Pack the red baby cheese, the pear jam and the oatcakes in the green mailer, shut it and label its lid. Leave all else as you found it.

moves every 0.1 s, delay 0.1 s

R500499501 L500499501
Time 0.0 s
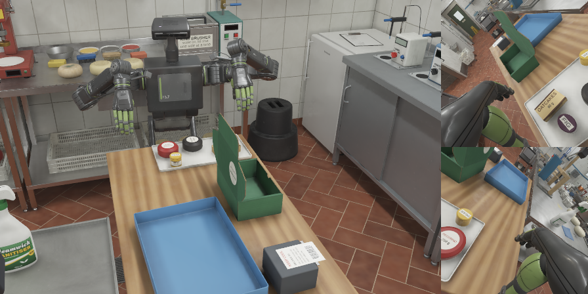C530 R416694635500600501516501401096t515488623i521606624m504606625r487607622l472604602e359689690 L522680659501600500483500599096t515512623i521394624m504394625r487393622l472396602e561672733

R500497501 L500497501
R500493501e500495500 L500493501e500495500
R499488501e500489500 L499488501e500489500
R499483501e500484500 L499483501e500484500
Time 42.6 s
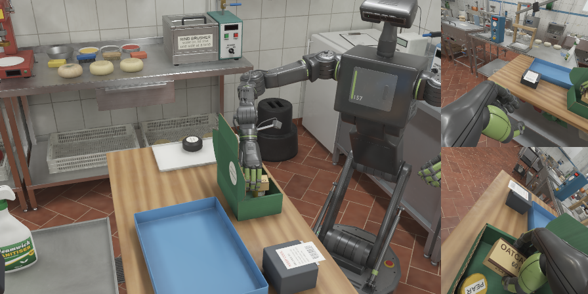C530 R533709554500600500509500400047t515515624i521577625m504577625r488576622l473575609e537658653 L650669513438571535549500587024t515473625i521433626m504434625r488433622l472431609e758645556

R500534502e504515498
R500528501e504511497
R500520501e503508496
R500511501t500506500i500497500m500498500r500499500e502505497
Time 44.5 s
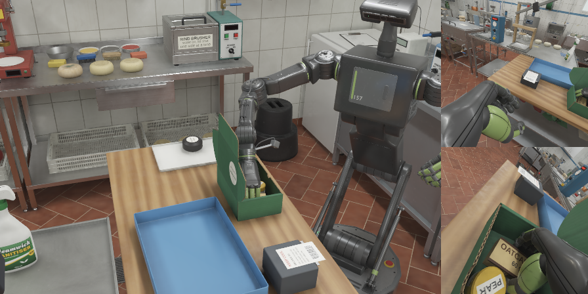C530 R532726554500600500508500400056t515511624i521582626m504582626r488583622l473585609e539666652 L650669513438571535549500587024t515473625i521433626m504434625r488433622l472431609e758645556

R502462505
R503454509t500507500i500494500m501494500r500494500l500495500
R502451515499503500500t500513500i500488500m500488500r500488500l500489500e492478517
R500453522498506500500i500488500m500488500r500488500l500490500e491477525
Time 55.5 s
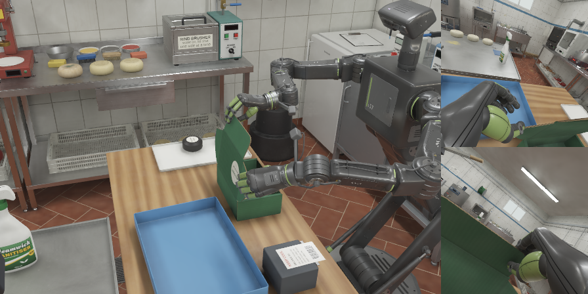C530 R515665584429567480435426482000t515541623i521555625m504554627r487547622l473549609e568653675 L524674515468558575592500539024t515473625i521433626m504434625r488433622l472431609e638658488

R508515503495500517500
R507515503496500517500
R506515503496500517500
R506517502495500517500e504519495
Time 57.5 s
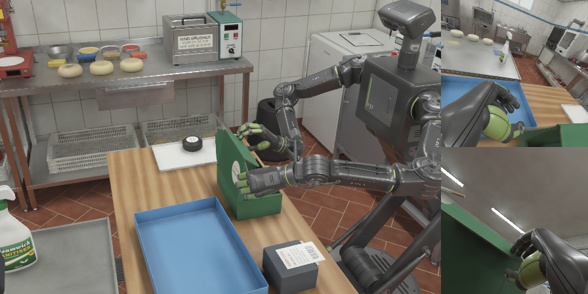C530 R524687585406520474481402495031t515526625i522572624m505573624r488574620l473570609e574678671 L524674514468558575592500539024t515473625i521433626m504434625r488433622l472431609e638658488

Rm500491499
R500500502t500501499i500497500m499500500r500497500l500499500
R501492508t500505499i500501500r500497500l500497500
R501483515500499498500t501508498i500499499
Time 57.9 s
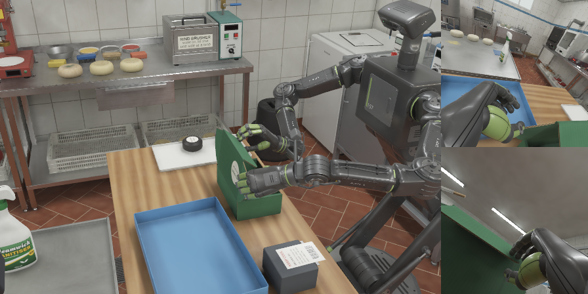C530 R524687585406520474480402495026t515527625i521567625m505567624r487568621l473570609e574678672 L524674514468558575592500539024t515473625i521433626m504434625r488433622l472431609e638658488

R498482521498497493500e498483525
R495486524495495488500m500500501r500499500e500482530
R493490524494494485500t500502500e503484532
R493493522494494485500e505485531
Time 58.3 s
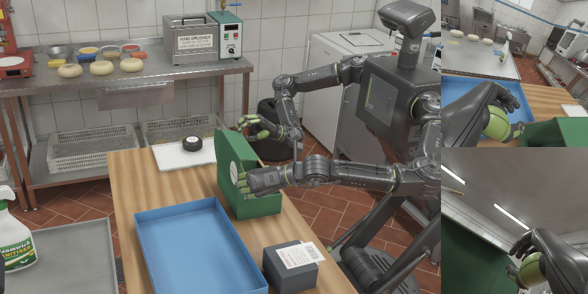C530 R524681592409529469471404497020t516534623i521568625m504569624r487565621l473567609e574671682 L524674514468558575592500539024t515473625i521433626m504434625r488433622l472431609e638658488

R494492521494494485500i500499500m500499500r500502500l500502500
R494493520494494484500t499492501i500500501m500497500
R493494519494493484500
R491494517494493484500
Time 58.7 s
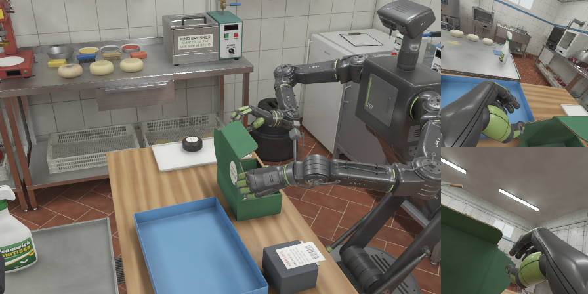C530 R521679601422546458448414502019t516534623i521566625m504568625r487567621l473568609e577665696 L524674514468558575592500539024t515473625i521433626m504434625r488433622l472431609e638658488

R490494513494494484500t500498501
R489495509494494485500
R487496505494494485500e503485510
R486496503495494484500e501482507
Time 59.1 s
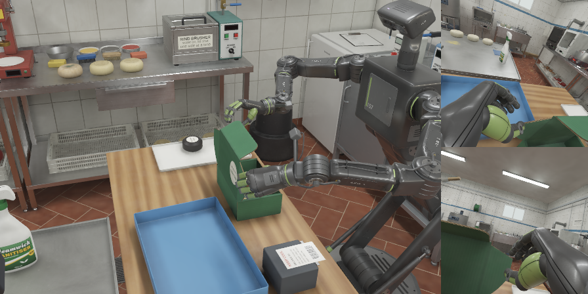C530 R517678606440558446429430503024t515527624i521566625m504566625r487567621l473569609e581659705 L524674515468558575592500539024t515473625i521433626m504434625r488433622l472431609e638658488

R486496503495494484500e500485503
R486497503494494484500e500484503
R486497504494493484500
R487497504494493484500
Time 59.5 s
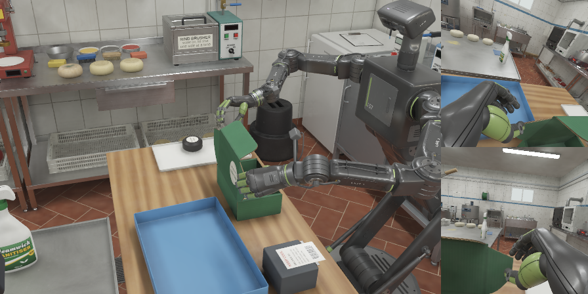C530 R511677606460565435414449501024t515528625i521566625m504566625r487567621l473569609e581651707 L524674515468558575592500539024t515473625i521433626m504434625r488433622l472431609e638658488

R487497503494494484500
R487498501495494485500
R490498501496495487500
R494499499496495489500
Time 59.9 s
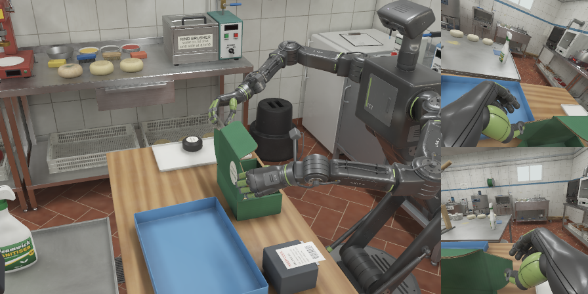C530 R505677607483566426404471496024t515528625i521566625m504566625r487567621l473569609e580642706 L524674515468558575592500539024t515473625i521433626m504434625r488433622l472431609e638658488

R494499499496496490500
R491497501496498492500
R491495504497498493500e497454463
R493496504497497493500e497473472
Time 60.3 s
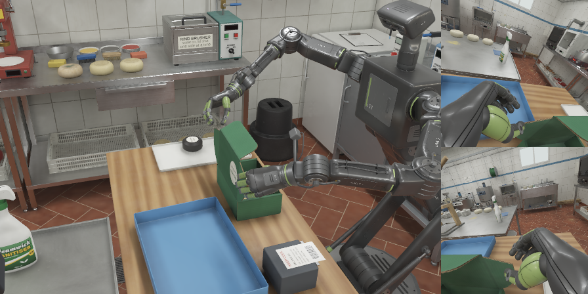C530 R502676607497562422402485491024t515528625i521566625m504566625r487567621l473569609e578624697 L524674515468558575592500539024t515473625i521433626m504434625r488433622l472431609e638658488

R495499503498497492500e496495485
R495502503498498492500e495504490
R496502503498498492500e495503489
Re496502492
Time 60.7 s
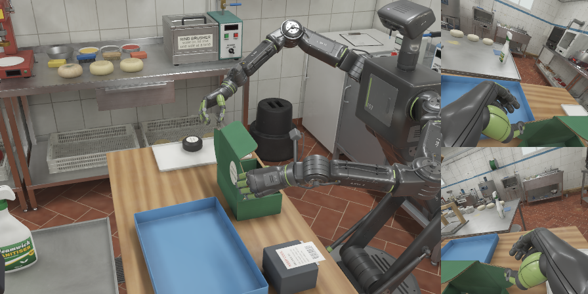C530 R499675608507559419401495488024t515528625i521566625m504566625r487567621l473569609e577618689 L524675514468558575592500539024t515473625i521433626m504434625r488433622l472431609e638658488

hold
hold
R501498501
R501499500 L501499502
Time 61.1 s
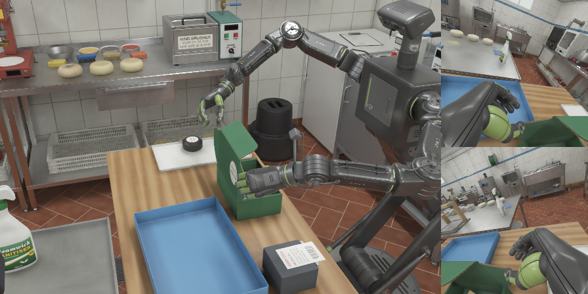C530 R499675608511557419401499487024t515528625i521566625m504566625r487567621l473569609e576618688 L524674515468558575592500539024t515473625i521433626m504434625r488433622l472431609e638658488

R505501496500502499500 L504500506500497500500
R509504489500505499500 L507502512501495500500
R509507484 L504506517501496501500
R507511482500502500500t500506500i500496500m500496500r500496500l500496500 L498512521t500495500i500506500m500505500r500505500l500505500
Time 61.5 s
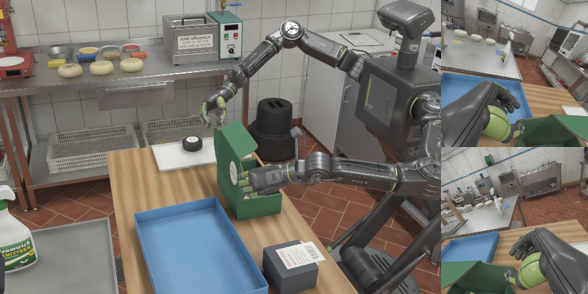C530 R500677605508557419400500491024t515528625i521566625m504566625r487567621l473569609e576618688 L525675518465557574590500543024t515473625i521433626m504434625r488433622l472431609e641658487

R504512483i500495500m500495500l500495500 L494514521
R503510486t500506500i500495500m500495500r500496500 L493512518t500495500i500507500m500505500r500505500l500505500
R503506491t500505500i500495500m500495500r500496500l500495500 L496506512t500495500i500507500m500505500r500505500l500505500
R503502496t500505500i500495500m500495500r500496500l500495500 L500502506t500495500i500507500m500505500r500505500l500505500
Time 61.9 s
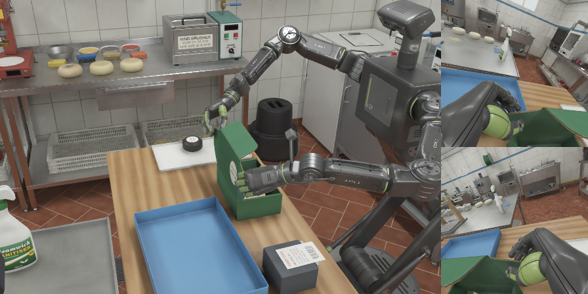C530 R502682598507558419400500492013t515534625i521561625m504561625r487563621l473564609e574623686 L522681526464557574590500543013t515467625i521440626m504439625r488438622l472436609e639660488

Rt500505500i500495500m500495500r500496500 Lt500495500i500507500m500505500r500505500l500505500
Rt500505500i500495500m500495500r500495500l500495500 Lt500495500i500506500m500506500r500505500l500506500
Rt500505500i500495500m500495500r500496500l500495500 Lt500495500m500506500r500500499l500506500
Rt500501500i500494500m500499500r500495500l500495500 L501499501t500499499i500504498m500501499r500501500l501507500
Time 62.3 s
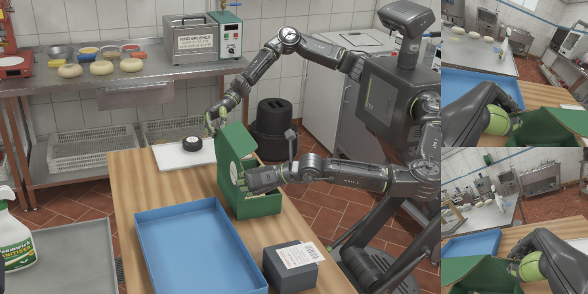C530 R502682597507558418400500492003t515538625i521555626m504556626r487558622l473558609e574624686 L522682526464557574590500543001t515462625i521447626m504445626r487444622l472443609e638660488

Rt501509497i500498499m500499499r500499500 Lt501492497i500505498m500501498r500501499l501507500
Rt501516494i500496497m500498498r500499499l500499500 Lt501485494i499508497m500502498
Rt502522491i499494496m500496498r500498499 Lt502480492i499509496m500504498r500502499
Rt502520492 L502499502t502481493
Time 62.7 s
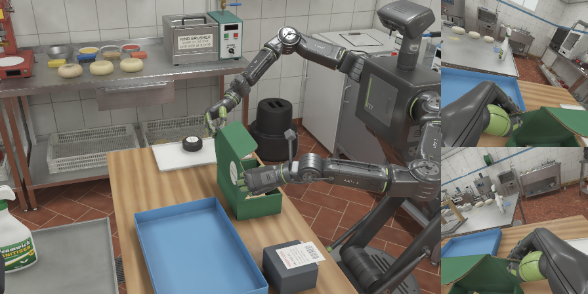C530 R502682597507558419400500492000t515540625i521553625m504555625r487557622l472556609e574624685 L522682526464557574590500543000t515462624i521450626m504447625r488444621l473451610e638660488

Ri499492497m501495498
Rt501518493r501497499l501498499
hold
Rl501499500
R501499501499502500500 L501500501499498500500
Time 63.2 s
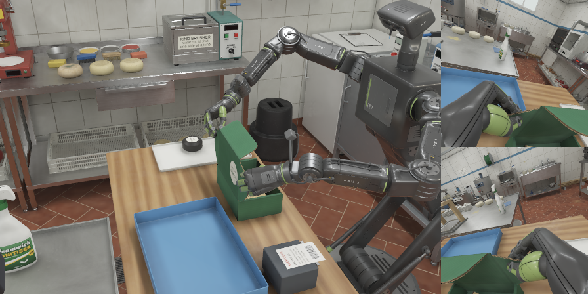C530 R502682597507558419400500491000t515540625i520553625m504555625r488556622l472555609e574624685 L522682526464557574590500543000t515462624i521450625m504447625r487445621l473452609e638660488

R502499501499506500500 L502500501499495500500
R504499501499510500500 L504500502500491500500e504489496
R505499501499514500500 L505501503500487499500e505490496
R506499501499517500500e500524514 L506502504500484499500
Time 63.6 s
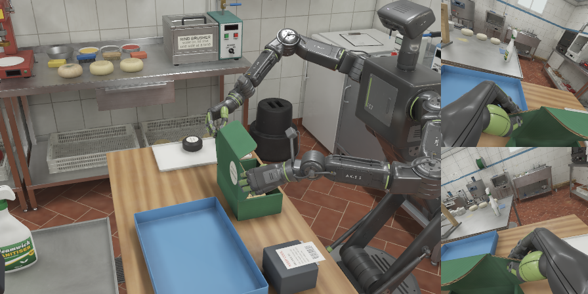C530 R503682597498557418400499502000t515540625i520553625m504555625r488556622l472556610e574627689 L523682526457557570585500552000t515462624i521450625m504447625r487445621l473452609e640657487

R506499501499518499500e499524509 L506502505500483500500
R507499500499518499500i500494498l502498499e498515501 L506502506500482500500
R507499500499518500500e496511494 L506502506500482500500
R509499499499518500500e495515492 L507502507500482500500t502482493i499507497
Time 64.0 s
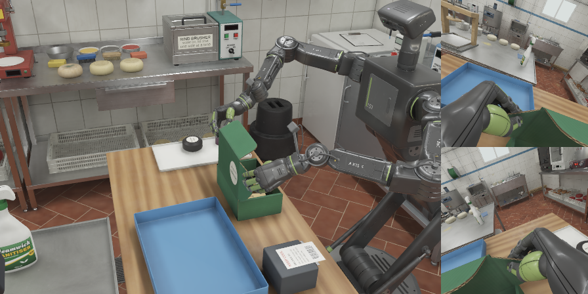C530 R505682597477557421404500528000t515540625i521553625m504555625r488557622l472556610e574635693 L525682527440557556569500573000t515462624i521450625m504447625r487445621l473451610e641659487

R510499498499518499500e494515488 L507502509500482499500
R512499496500518499500e493514483 L508502512500482499500
R514499493500518500500e492515478 L508502515500482500500
R516499489499517500500e491517472 L507502520500483500500
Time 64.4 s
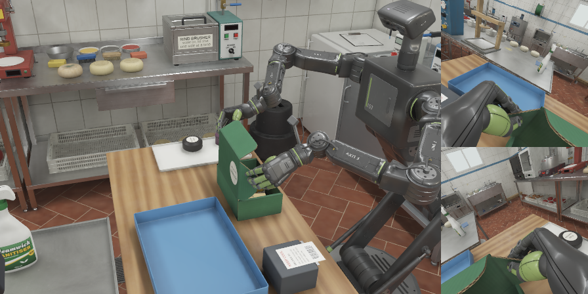C530 R508682596456557431415500553000t515540624i521553625m504555625r488557622l472556609e572641688 L527682530428557539547500588000t515462624i521450625m504447625r487445621l473451609e638663489

R517498482499515500500t502517493i499493497r500496498l503500500e492518466 L505502526500485500500
R519500480499511500500i499491496m500494497e494520468 L506503528499489500500i499509496
R523505485499507501500t501515494r500499500l499501500e497522477 L512508526499494501500
R525509492499503502500i500490496m500496498r500501501e500523488 L517512522500498502500t499483493m501500500
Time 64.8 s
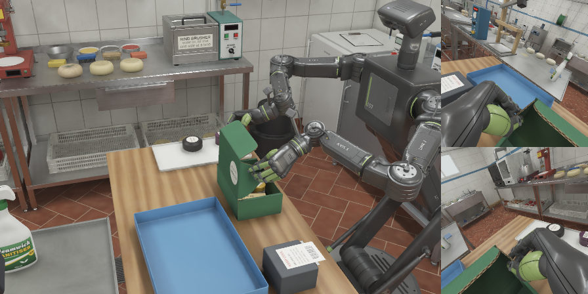C530 R514683591442557441429500570000t516542624i521557626m504554625r488553620l475555609e569649677 L530682537420556522527501596000t517462624i521447626m504449624r487445621l473451609e629666496

R527515496499499502500e502526497 L521517519500501501500
R525518498499497503500r500499500e504527503 L520520515499503501500
R522521499500496502500e506529505 L519524513499504501500
R519524499500495502500e508529506 L517526511500504501500
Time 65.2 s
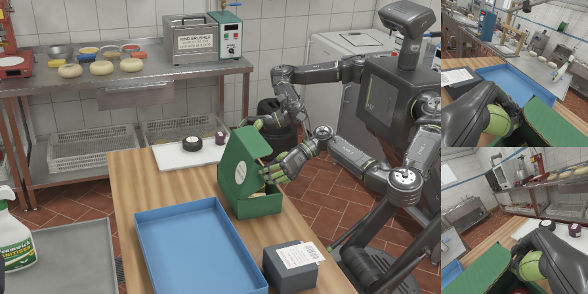C530 R524688592437553442431497572001t516542624i522560626m504556626r488554621l473556609e569659675 L539688541417553519525504597000t517462624i521445627m505448624r487445621l473451609e630672497

R516526499500494502500t499514495i499486496e510530508 L515528509500505501500
R514527499500494502500e511529508 L513528508500505501500
R511524499500495501500e511526507 L510524506500505501500e514517500
R508518498500496500500e510522506 L507519505t500490497i499508498m499500500e513517501
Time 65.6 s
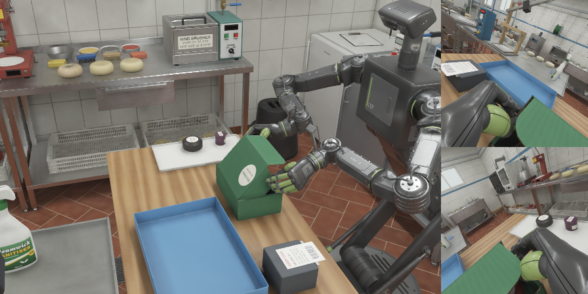C530 R531697594437549440428494570002t516542624i522561627m504555625r488553621l473556609e574672679 L545697543415549521528506596001t516463624i521445627m505448624r487445621l473451609e636676496

R505511497e507514503 L504512503500503499500t500499500i500501500m499500500e508509501
Re503507501 L502505502t500501500i500498501m500498500r500498500l500498500e503502499
L501503501t500503500i500497500m501496500r500495500l500496500
R502502495 Lt499507500i500490499m501492501r500492500l500490500
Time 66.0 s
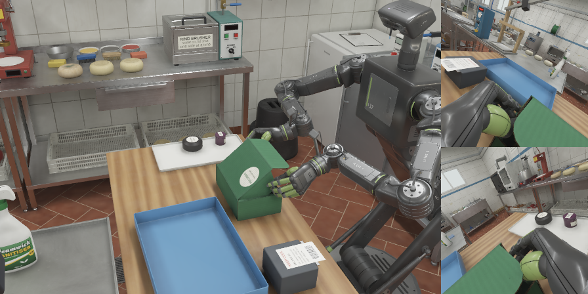C530 R532701595438548438428494569001t515542624i522560627m504555625r488553621l473556609e577679681 L547701544416549523530506595005t516465625i522442628m504447624r487445621l473451609e640681496

Lt499508499i499495497m500492501r500494501l499487501
Lt499504500i499493497l500491500
Rt501514494i498484494 Lt500499500i500496496m499497500l500494500
Lt500497500i500498497l500496499
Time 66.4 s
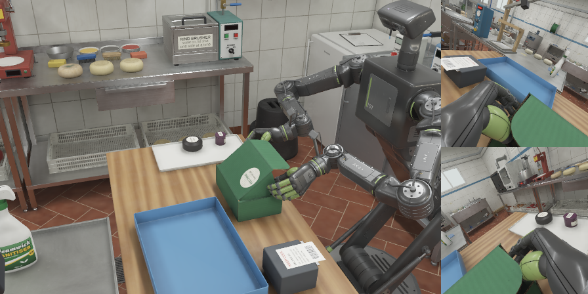C530 R532701595438549438428494569001t515542624i522560627m504555625r488553621l473556609e577679681 L547701544416549524531506595020t515471624i521434625m505439625r487438622l472438610e640681495

L509496501i500502500
L519492502t500496500i500499502m500502500r500502500l500503500
L518485497499503499500t500495500m500504500r500505500l500505500
L508478488497508498500i500502501r500505500l500505500
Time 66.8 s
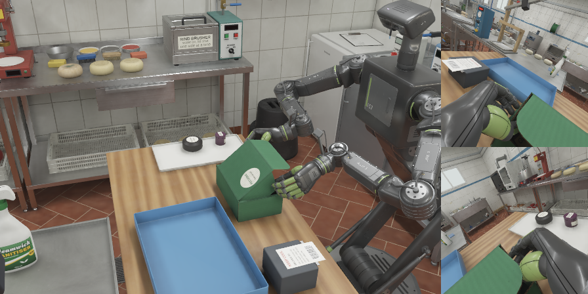C530 R532701594438549438427495569001t515541624i521559626m504555625r488553621l473556609e577679681 L552699544417550525532506595016t515467624i521433625m504439625r487439622l472437609e642681494

L492473481496512496500t500495500i500504500m500504500r500505500l500506500
Rt501513496 L477471478495515496500t500496500i500505500m500504500r500505500l500505500e509465483
Rt500506498i499493498m500498499 L463475485494516496500t500496500i500505500m500504500r500505500l501505500
Rt500500499i500501500m500501500 L454482496495516495500t500500499i500504500m500504500r500505500l501504500
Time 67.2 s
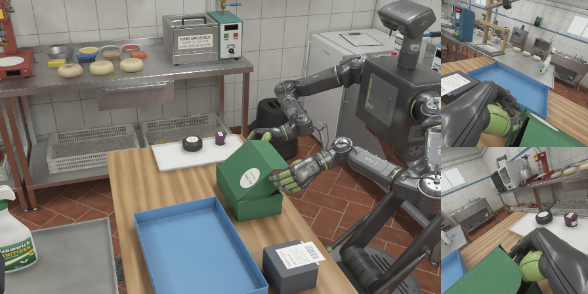C530 R532701594438549438427495568002t516540625i521558626m504554625r488553621l473556609e577679681 L546688537425556536549510586008t515464625i521437625m504444625r487445622l472444609e647670487

Rt499499499i500503500m500503500r500503500l500503500 L452490511495517495500t501500499i500505500m500504500
Rt499498499i500504499m500505500r500505500l500505500 L454493523495517496500i500505500m500504500l500501500e464487516
Rt498494500i500503499m500508500r500508500l500507500 L465498538495516497500i500505500e464490519
R502501499500498500500t498493500i500498498m500505501r500507501l500507500 L480503551495515497500t503506502i500505500e467496521
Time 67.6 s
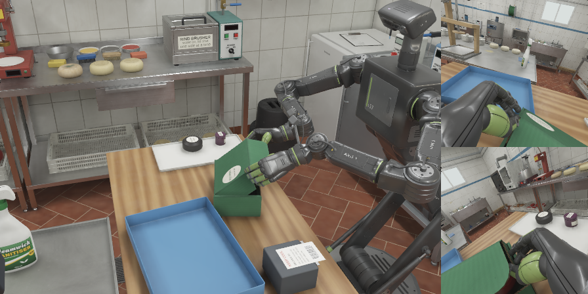C530 R532701594438549439427494569013t516535625i521569627m504558625r488556621l473559609e577679681 L526685541440564548570512571000t512457622i521443625m504448626r487449622l473447609e637662490

R509498501i500492497e503506502 L492510556495514496500i500505500e472500521
R517494507t500497500i500496498m500502500r500504501l500504500e507511506 L499512547496512496500t501504501i500501499r500503500l500503500e478500517
R523493510503499501500t500496500i500502500m500505500r500506500l500506500e509513507 L504511528496511496500t500494498i500503498m500501499e489497508
R526492509506498503500i500504500e509513504 L508510509495513496500m500501499e500492499
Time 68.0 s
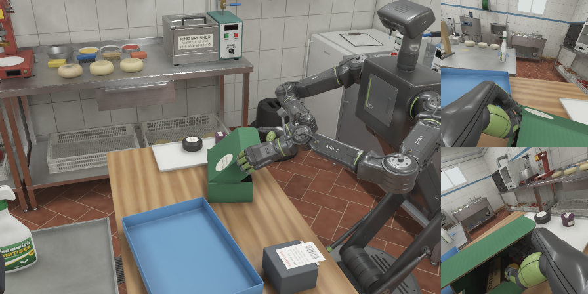C530 R537700596439549438426494567019t515530624i521564624m504563625r488563622l472566609e578681682 L523688561454570554583512554000t515463624i521445626m504450625r487451622l472448609e625660498

R525492506509498506500m500503500l500503500e507512501 L506507499495513496500e503488495
R522494503512497509500i500502500e505511496 L504506499496513496500t500497500i500505499e499486498
R521495500514496510500e502507494 L502503501496513496500t501499500m500501500
R520495500515497509500 L501501502495513496500i499504499
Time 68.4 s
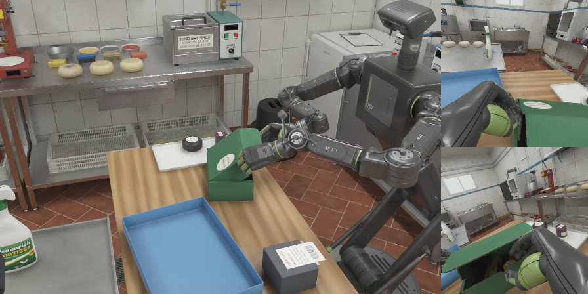C530 R547697598437552443425476562026t515527624i521568625m504567625r488568622l472570609e582686683 L525690561469576557592511537000t515457623i521445626m504450625r487452622l472450609e625655497

R516494499513497509500i500500501 L500500503496511497500
R508496499507498505500 L501500502498506498500
hold
R501499500i500499500 Li500503499
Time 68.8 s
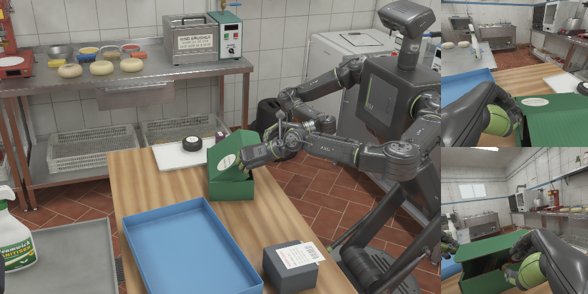C530 R552696597433554449426460554026t515527624i521568626m504567625r488568622l472570609e581687680 L525690561479580557597508524000t515458623i520446625m504450625r487452622l472450609e624650497

Lt500501501i500501500
R501499501 L501499501t500502501
Li500501499
hold
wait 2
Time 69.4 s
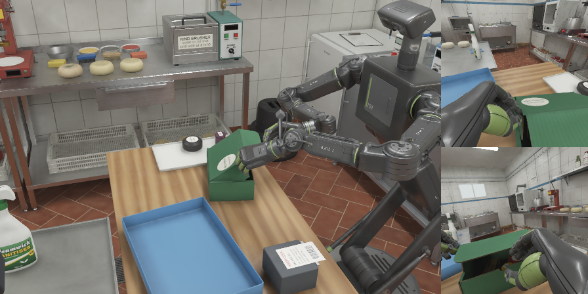C530 R552696597434554449426461554026t515527624i521567626m504567625r488568622l472570609e581687680 L525690561479580556597508524000t515460624i521446625m504451625r487452622l472450609e624650497

R499490502502497499500t500505500i500494500m500495500r500495500l500495500 Lt500497499i500503500
R496481504503492497500
R492472505505489494500t500505500i500494500m500495500r500495500l500495500 Li500503499
R490467505506486493500t500505500i500494500m500495500r500495500l500495500e493467526
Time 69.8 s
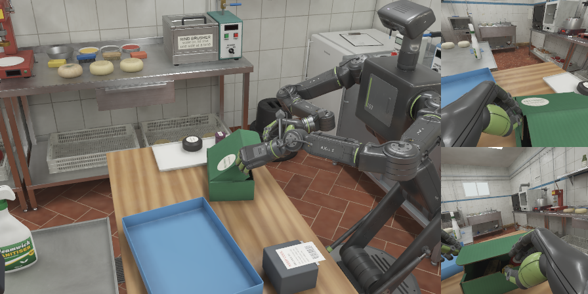C530 R551692598438557446422461549019t515530625i521563626m504564625r488564622l472566609e580683683 L525690561479580557597508524000t515459623i521446625m504451625r487452622l472450609e624650497

R484469504506484493500t500505500i500494500m500495500r500495500l500495500e495461531
R477475502507484493500t500505500i500494500m500495500r500495500l500495500
R469482500507484492500t500505500i500493500m500495500r500495500l500495500
R463488498506484492500t500505500m500495500r500495500l500495500
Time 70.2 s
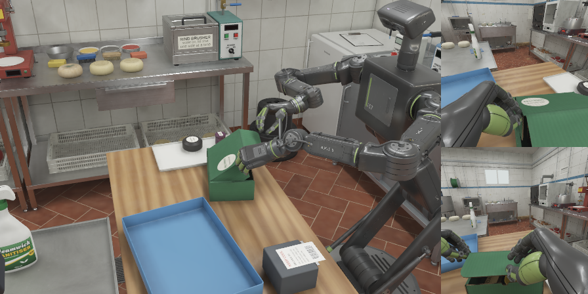C530 R544680599458569441409467527007t515536625i521556626m504558625r488558622l472560609e578668695 L525690561479580556597508524000t515459623i521446625m504451625r487452622l472450609e624650497

R460492497506485493500t500505500i500496499m500494500r500495500l500495500
R459495496506484493500t500502500i500497499m500499500r500496500l501496500
R458504494507484492500t501507498i500496498m500498499e493482493 Lt500501500i500501500
R457514492507485492500t501512495i499493497m500497498e490487484 Lt500498499i500502499
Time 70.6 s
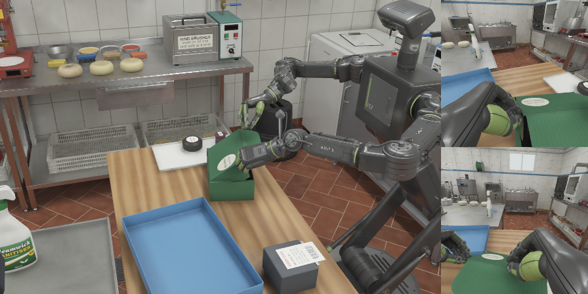C530 R528677597481578440403477501000t515540625i521551626m504552626r488552622l472554609e578659700 L525690561479580556597508524000t515459623i521447625m504451625r487452622l472450609e624650497

R457522490507485493500i499493497e487492474
R461527489507484493500t501503499i499497499m501500500
R475523492506485493500
R492516496506487494500t501502499i500497499 L502498499
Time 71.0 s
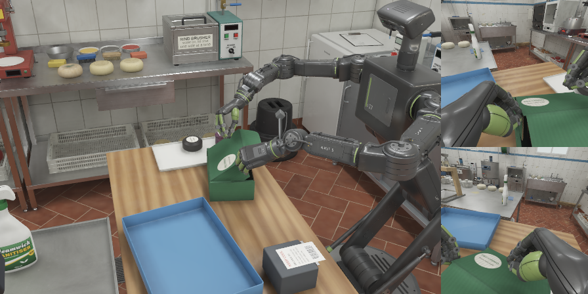C530 R510685593505584446404490476000t514543623i521551626m504551625r488551622l473553609e573654690 L525691561479580556597508524000t515458623i521447625m504451625r487452622l472450609e624650497

R502510499505489496500 L506497491
R505505500503492497500m499500500 L510496483499500502500
R504503500502497498500 L518497485495499506500t500503500i500498500m500496500r500495500l499496500
L525499492492498509500t500510501i500491501m500492501r500487501l499491501
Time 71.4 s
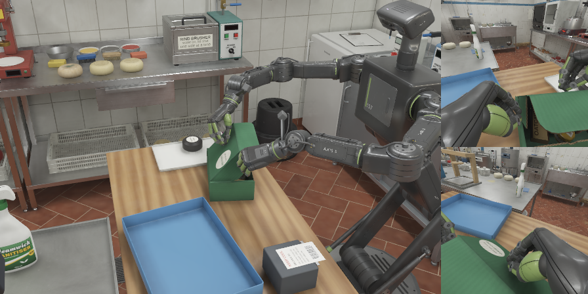C530 R509690593520586454409499459000t515543623i521552626m505552625r488551622l473553609e571655684 L526690557478580556597509524000t515458623i521447624m504451625r487452622l472450609e627650495

L529498498490497512500t500514502i500487501m500488500r500483500l499483501
L530498501489497514500t500512501m500487500r500488500l500487500
R501500500t501501500 L529499503489498514500i500494500m500490500r500491499l501494499e520516491
Ri500497499 L527499505489498514500l501495499e516515494
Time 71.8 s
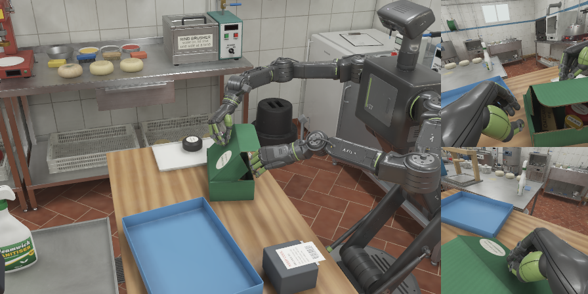C530 R509690593520587455409500459000t514543623i521552626m504552625r488551622l473553609e570655683 L538690554462582543592530525019t515471624i521435625m504439625r487436622l471435610e637655488

L522497510489497514500e506515500
L515496517489497514500m500499500
Rt501507497i499494498m501498499 L508494524488497514500
Rt501508497 L504493530488497514500
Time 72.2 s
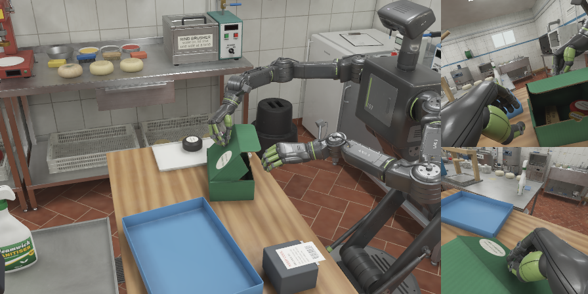C530 R509690592520587455409500459000t514543623i522552626m504552625r488551622l473553609e570655683 L546688558443577528582553523025t515473624i521433625m504433625r487432621l472431609e640662488

Rt500501499i499497499m500499500 L502494532489497514500
L501494532489497514500e473517525
Ri500498499 L501494532489497514500e474515526
L501493532489498514500e475514528
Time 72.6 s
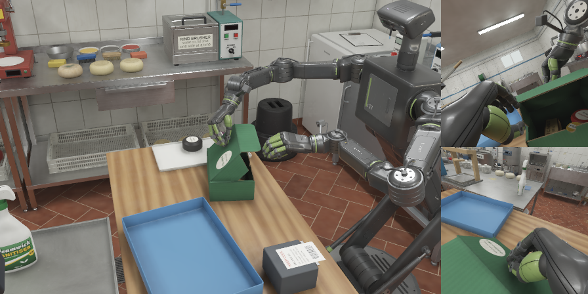C530 R509691592520587455409500459000t514542623i521551626m504551625r488551622l473553609e570655683 L547686570426567513568572516025t515474624i521433625m504433625r487432621l472430609e630670497

L501494530489498514500e478514528
L501495527490497513500e480512528
L501496521492498510500
L501497515495499506500
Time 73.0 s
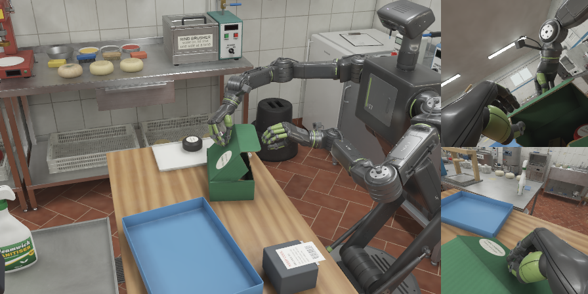C530 R509691593520587455409500459000t514542623i522552626m504551625r488551622l473553609e570655683 L546682583414551500551586505025t515474624i521433625m504433625r487432621l472430609e620676509

L502498507498499503500
hold
Rt501502500 L501499499
Ri499497499
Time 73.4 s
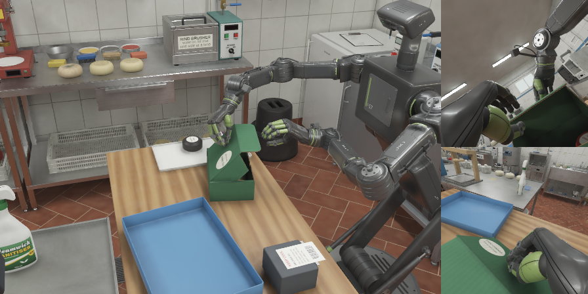C530 R509691593520587455409500459000t514542623i522551625m504551625r488551622l473553609e570655683 L546682587411545496545589502025t515474624i521433625m504433625r487432621l472430609e618678514

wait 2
R502499498
L501498498
R502499498
hold
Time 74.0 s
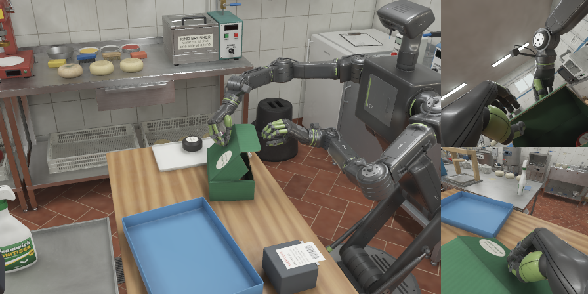C530 R509690592520587455409500459000t514542623i521552626m504551625r488551622l473553609e570655683 L546682587411545496545589502025t515474624i521433625m504433625r487432621l472430609e618678513

Ri500497499
hold
R503499499 L497500499
R503499498500499500500 L487501499
